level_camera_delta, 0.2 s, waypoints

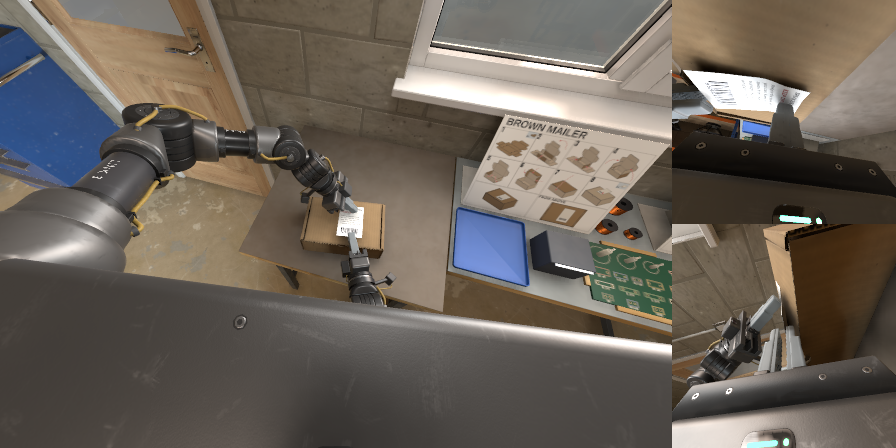R 47 630 285, -14 15 98, 2 99 -15, 8. L 54 629 386, 58 81 -7, 13 0 99, 0. Base. Camera 725, 0 88 47, 100 0 0

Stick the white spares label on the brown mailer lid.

R527492469500500500501 L499506500500500501500 B500500500
